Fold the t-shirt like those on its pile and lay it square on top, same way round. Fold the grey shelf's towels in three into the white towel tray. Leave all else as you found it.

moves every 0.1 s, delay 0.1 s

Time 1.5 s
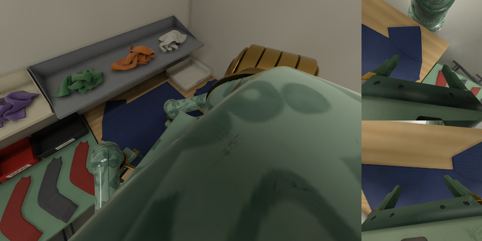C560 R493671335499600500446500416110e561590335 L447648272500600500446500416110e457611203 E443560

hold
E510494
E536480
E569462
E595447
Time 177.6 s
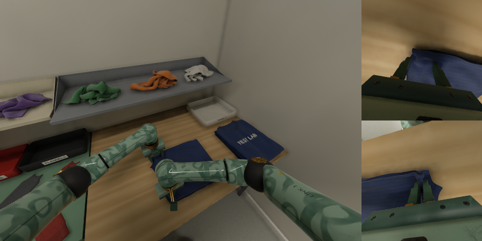C540 R491658304501600501412502452009e560588294 L467654348505600503588494547056e423591288 E500540

L499498500
hold
hold
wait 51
L501500497
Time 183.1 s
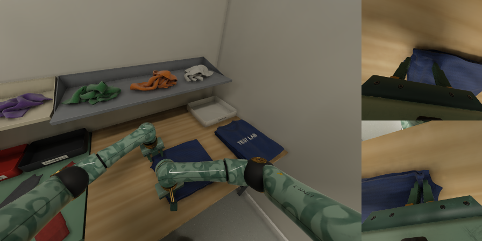C540 R491658304501600501412502452009e560588294 L467652348506600503588493547056e422591288 E500540

L501502494
L501504493500500499500
L502506494
L501507496
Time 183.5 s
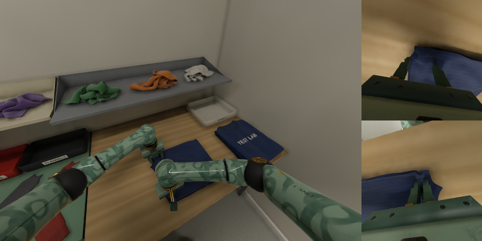C540 R491658304501600501412502452009e560588294 L467653346507600504588492547056e420592287 E500540

L501509498
L500511500
L500512500
L500510500
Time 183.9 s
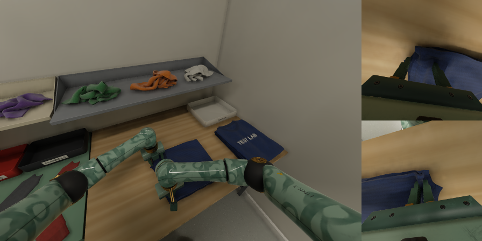C540 R491658304501600501412502452009e560588294 L467658345507600503588492547056e421593286 E500540

L500507500
L500504500
hold
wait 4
L499503500500500500490
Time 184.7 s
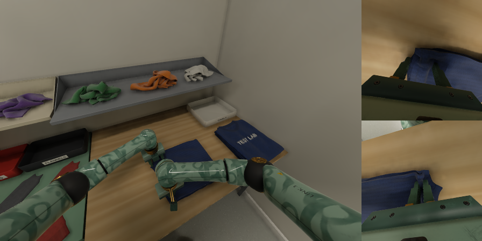C540 R491658304501600501412502452009e560588294 L468660345507600504588492547056e422594286 E500540

L499503500500500500490
L499503500500500501490
L499503499500500501490
L499503499499500500490
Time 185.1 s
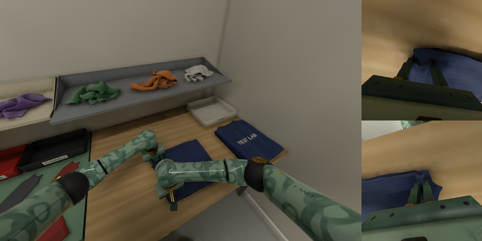C540 R491658304501600501412502452009e560588294 L468660345507600505588492547047e422594285 E500540

hold
L499503500499500501490
L498503500500499501490
L498503499499499501490
